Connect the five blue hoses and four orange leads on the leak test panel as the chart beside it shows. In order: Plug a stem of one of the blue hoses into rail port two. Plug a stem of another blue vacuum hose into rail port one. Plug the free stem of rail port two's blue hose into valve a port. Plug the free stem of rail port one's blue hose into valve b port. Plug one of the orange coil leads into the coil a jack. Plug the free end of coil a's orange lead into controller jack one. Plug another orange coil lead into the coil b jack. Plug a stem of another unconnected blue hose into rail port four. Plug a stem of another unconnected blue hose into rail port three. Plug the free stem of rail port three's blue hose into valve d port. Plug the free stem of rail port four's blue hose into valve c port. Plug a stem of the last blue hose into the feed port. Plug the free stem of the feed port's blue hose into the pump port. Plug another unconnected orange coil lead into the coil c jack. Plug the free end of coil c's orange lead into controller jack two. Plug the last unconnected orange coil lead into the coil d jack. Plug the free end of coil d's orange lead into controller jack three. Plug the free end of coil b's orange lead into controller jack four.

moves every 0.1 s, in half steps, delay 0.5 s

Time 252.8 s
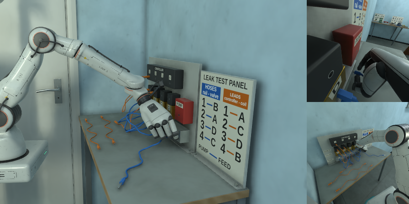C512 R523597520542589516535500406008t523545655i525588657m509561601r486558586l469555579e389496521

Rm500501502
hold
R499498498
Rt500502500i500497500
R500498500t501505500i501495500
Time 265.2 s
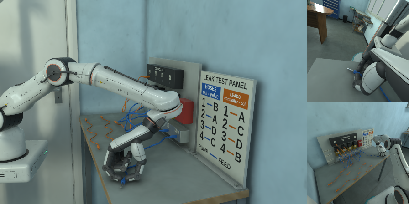C512 R478608444499597476400500506000t525552654i526578656m509562601r486557591l470556582e416524491

R497452499t501505498i501495498r500500499l501500499
R499436507500494500500
R503428526498478501500t501506497i501494497m500500499l500500499
R505430541497464499500
R506442552497454499500t501508497i501493497m500500498r500501499l500500499
R507454553498452501500
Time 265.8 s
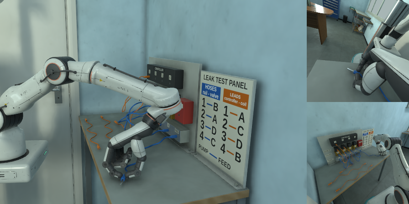C512 R478602444499597476400500506000t524552655i526578657m509562601r486557590l470556582e415523492

R509460557498450501500t501509496i502492496r499501498l501500499
R508462555497448499500
R508464555497448499500t501510495i502490495m500500499l500501499
R509466552497450499500
R510468554499450498500t501511494i501489494m500500498r500500499
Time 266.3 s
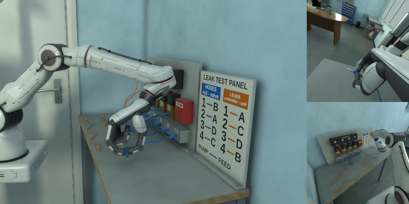C512 R481585454508597476404501472000t524552655i526578657m509562599r486558589l470556580e406509502

R509468552499450498500
R509468552498450497500t502513494i502488494r500500499l501500499
R509468552498450497500
R511468551501450497500t502514493i503487493
R511468551501448497500
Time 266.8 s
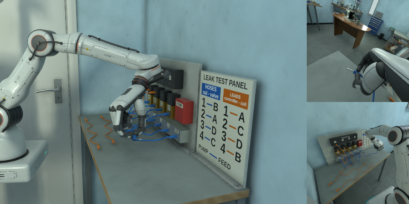C512 R485576469519596480429500430000t524552655i526578657m509562598r486558587l469557579e391497512

R510468550501448497500t502515493i502486492m500501499r500501499l500500499
R513468550501450497500
R516468553501450497500t502516492i502485491m500500498r500501498
R519472554501448497500
R523474553502448496500t503517490i504484490l501500499
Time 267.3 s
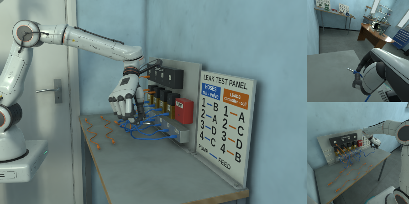C512 R489568484528595490470500405000t525552655i528577657m509562597r486558586l470557578e375489515

R531480551502454496500
R541494548502464496500t503519490m500501499r500500499l501501499
R544506537503478498500
R537512520502490499500t503520489i504482489
R526510508
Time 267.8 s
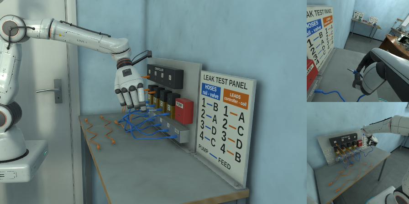C512 R494561500531595505518499402000t524552655i526577657m509562595r486559585l469557577e363486515

R513506502
Rt503521488i504481487m500500499r500501498l500500499
Rt503520489i504482489m500500497r500501497l500501498
R496498498t502516492i503486492m500500496r499501496l500501497
Rt502514493i502487493m500501496r499501497
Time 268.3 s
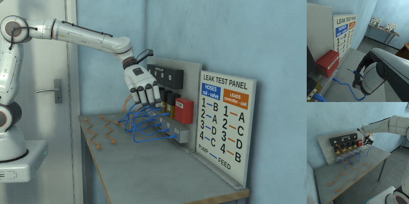C512 R504562509530595511536500407000t524552655i526577657m510563594r486559584l470558576e366487516

Rl500501498
R496498498r500501499
hold
hold
hold
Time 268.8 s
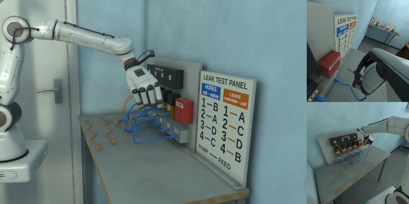C512 R505562509531595512536500407000t525552655i527577657m510563590r485560580l469559573e368487516

R524506509500502500500
R549516518
R553532520500502500500t503516492i503486492
R541540516t503518490i504483490
R524538509t503521488i504481487
R509528504t504524486i505478485
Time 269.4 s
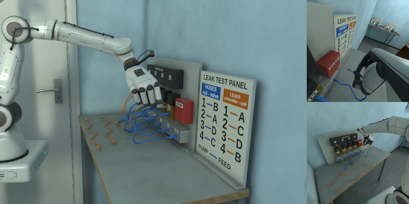C512 R505562509531594512536500407000t524552655i526577657m510564589r486561579l468560572e370488516

R500512500t504526484i505476483
Rt503523487i504479486m500500499r500501499
Rt503518490i503483489m500501497r500502498l500501498
Rt502514492i502487492m500501498
Rt502514493r499500499l501500500
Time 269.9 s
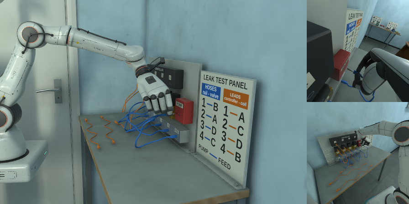C512 R516571513530595511535500406000t524552655i526577657m510564589r486561579l468560572e381492519

Rm500499502r499499501l501499501
hold
hold
hold
hold
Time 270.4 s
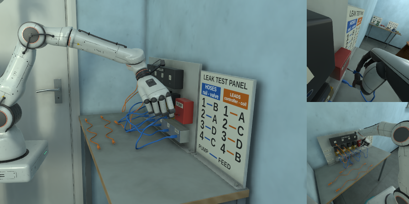C512 R516572513531594511535500406000t525552655i527577657m510565587r486563578l468561570e381492519

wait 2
R503500501
R506500503501498502500
R506500503
R505498501
R506498503
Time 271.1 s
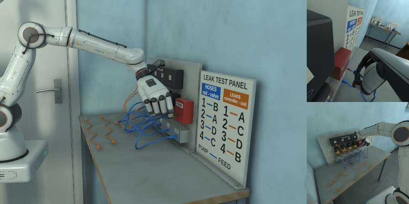C512 R516572513531594511535500406000t525552655i526578657m510564588r485561579l468560571e381492519

R506498503
hold
R500498500
R499498498
hold
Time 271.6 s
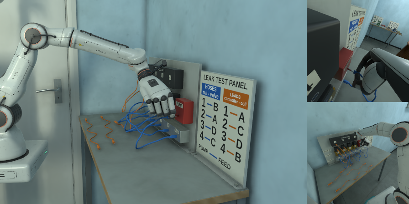C512 R518573514530595512536500407000t525552655i526578657m510564588r485561579l468560571e383493519

hold
hold
hold
hold
hold
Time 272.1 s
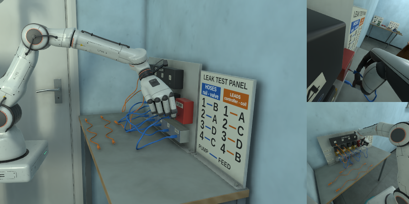C512 R519573514530595512536500407000t525552655i526578657m510564588r485561579l468560571e384493519

hold
R501496502
R504492502
R506492503t503515492l501500501
R506496503t502514493
R509496504t503516491i503485491
R509496504t504519490i504483490
R512498505t504522488i504480487
R512498505t505524486i505478485
